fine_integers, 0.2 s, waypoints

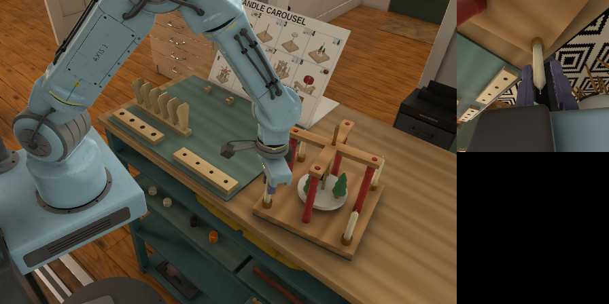R 409 -270 100, -1 0 -100, -41 -91 0, 23. Base. Camera -30 -710 710, 45 61 -65, 81 -59 1
40920,-26991,10012,30729,-6518,-79,2256,0,0,0

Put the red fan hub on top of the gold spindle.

41137,-26645,13044,30723,-6506,-57,3356,1,3,0
